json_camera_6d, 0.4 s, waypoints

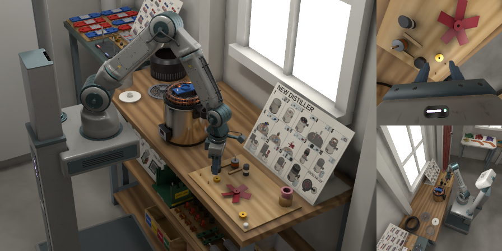R 105 151 2127, -1 84 54, -23 53 -82, 50. Base. Camera 1363, 0 -84 -55
{"arm": {"position": [0.105, 0.151, 2.127], "rotation": [0.972, 0.134, -0.191, -0.233, 0.528, -0.817], "gripper": 0.050}, "base": [0.000, 0.000, 0.000]}

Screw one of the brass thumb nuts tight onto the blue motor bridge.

{"arm": {"position": [0.106, 0.169, 2.137], "rotation": [0.968, 0.143, -0.206, -0.251, 0.523, -0.815], "gripper": 0.050}, "base": [0.000, 0.000, 0.000]}
